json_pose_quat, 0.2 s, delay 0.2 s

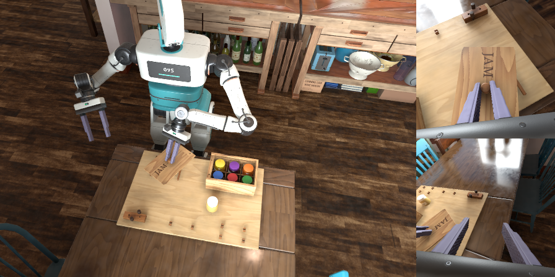R 454 -258 242, 63 38 -68, 23 -92 -31, 75. L 419 50 92, 47 -17 -87, -33 -94 0, 20. Base. Camera 1217 353 1325, -61 -9 -79, -17 98 2
{"right": {"position": [0.454, -0.258, 0.242], "rotation": [0.188, -0.914, -0.053, -0.354], "gripper": 0.075}, "left": {"position": [0.419, 0.050, 0.092], "rotation": [0.045, 0.952, -0.163, 0.255], "gripper": 0.020}, "base": [0.000, 0.000, 0.000]}

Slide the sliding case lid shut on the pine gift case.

{"right": {"position": [0.465, -0.312, 0.208], "rotation": [0.077, -0.956, -0.002, -0.283], "gripper": 0.064}, "left": {"position": [0.418, 0.059, 0.100], "rotation": [0.008, 0.966, -0.020, 0.259], "gripper": 0.000}}
